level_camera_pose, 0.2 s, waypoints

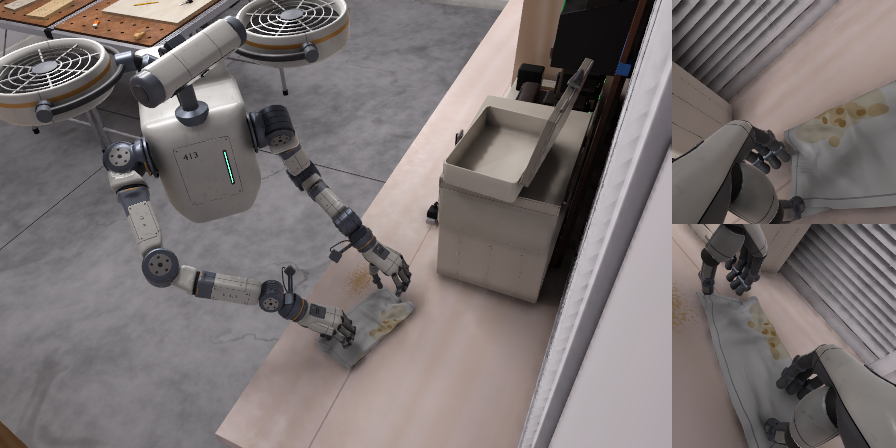R -98 1185 826, 21 98 -4, 97 -21 -11, 36, tips 15 21 124, 21 72 125, 4 72 125, -13 73 122, -28 75 109. L 43 1179 969, 9 99 -6, -85 11 52, 42, tips 15 -19 125, 21 -76 126, 4 -75 125, -13 -76 122, -28 -78 110. Camera 1207, -6 69 72, 100 9 0
R475796457521598496597479489036t500500500i500500500m500500500r500500500l500500500 L511795492509599494415511552042t500500500i500500500m500500500r500500500l500500500

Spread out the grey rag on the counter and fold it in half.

R475797456520598496597479489038t500498500i500501500 L510796493513599491417516553042l500499500
